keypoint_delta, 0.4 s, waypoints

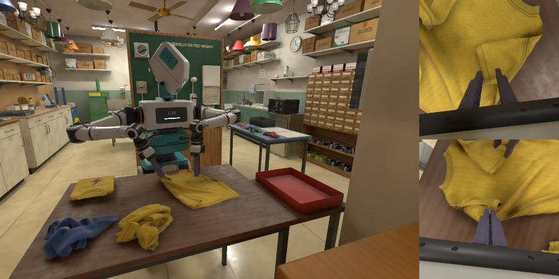R -245 424 983, 39 90 19, 49 -2 -87, 3. L -67 452 1066, 0 100 0, 12 0 99, 30. Base. Camera 1306, 0 24 97, 100 0 0

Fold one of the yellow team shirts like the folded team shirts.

R500499500503500496499501503 L479514488500499507498500498
